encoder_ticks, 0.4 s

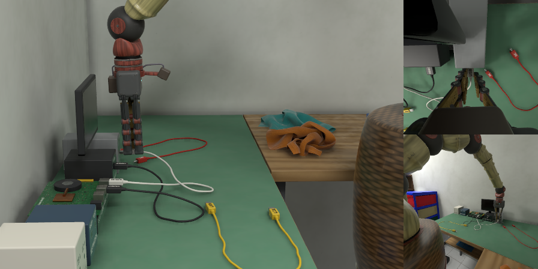R joints -23 39 25 70 -1 46 -23, 660 262 62, -2 -2 -100, 72 -69 0, 15. Torso joints 246. Base. Camera -336 1111 432, 65 -71 -26, -74 -68 0
1789,2497,2338,2846,2038,2575,1787,15,246,0,0,2048

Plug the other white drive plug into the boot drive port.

1781,2524,2322,2813,2039,2594,1794,0,246,0,0,2048
